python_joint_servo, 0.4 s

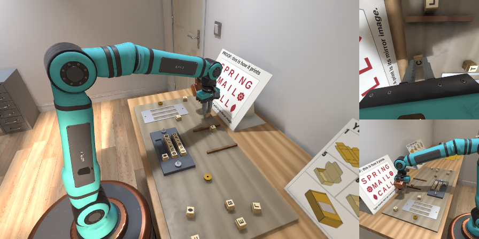R joints -29 6 102 0 71 -87, 624 316 868, -1 0 -100, -89 -45 0, 19. Camera 424 -503 1419, 6 81 -58, 100 -9 -2
arm.servo_j([-0.511, 0.108, 1.787, 0.005, 1.247, -1.525])
arm.gripper.move(0.019)

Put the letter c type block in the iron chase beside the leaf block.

arm.servo_j([-0.503, 0.070, 1.744, 0.005, 1.328, -1.394])
arm.gripper.move(0.013)
